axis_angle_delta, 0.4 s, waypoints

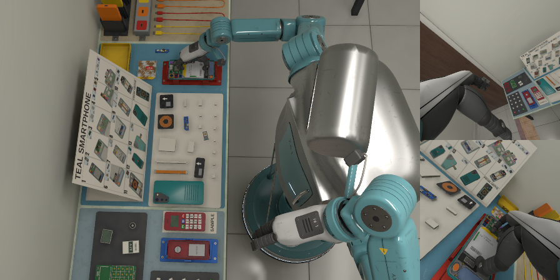R 317 -484 862, 0 8 -100, 97 -26 -2, 42, tips 16 8 120, 15 86 120, 6 44 66. L 256 198 1483, 0 0 -100, -100 0 0, 96, tips 15 12 123, 21 -106 124, 4 -106 125. Base. Camera 387 268 2296, -4 -32 -95, -97 24 -4

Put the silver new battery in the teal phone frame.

right position: 0.0 0.0 1.3; rotation: 0.30 0.83 0.46 0.1; gripper: 4.4; thumb: 0.0 -0.1 0.0; index: 0.0 0.2 0.0; middle: 0.0 0.0 0.4
left position: 0.0 0.0 0.0
